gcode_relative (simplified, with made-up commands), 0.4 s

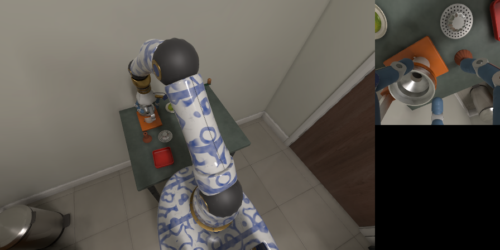R 559 72 153, 1 0 -100, -48 88 0, 71, tips 0 -44 147, 38 21 147, -37 21 147. Base. Head -24 55. Camera 5 121 781, 52 -24 -82, -41 -91 0

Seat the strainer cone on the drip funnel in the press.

G91 G1 X-60.0 Y-27.7 Z-49.2 A0.0 B0.0 C0.0 S57.4
M100 (thumb) 0.0 4.2 -0.5
M100 (index) -4.5 -2.0 -0.4
M100 (middle) 4.6 -2.0 -0.4
